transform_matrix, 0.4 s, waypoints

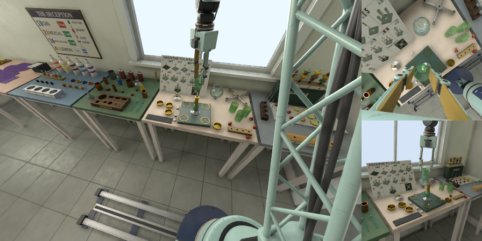R 759 292 280, 0 -1 -100, -71 -71 1, 54. Base. Camera 56 229 660, 64 16 -75, 25 -97 0
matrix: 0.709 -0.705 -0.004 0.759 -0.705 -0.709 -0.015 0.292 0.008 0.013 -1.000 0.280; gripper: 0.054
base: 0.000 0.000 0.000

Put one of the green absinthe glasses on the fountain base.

matrix: 0.720 -0.694 0.003 0.773 -0.694 -0.720 0.001 0.357 0.001 -0.003 -1.000 0.220; gripper: 0.050
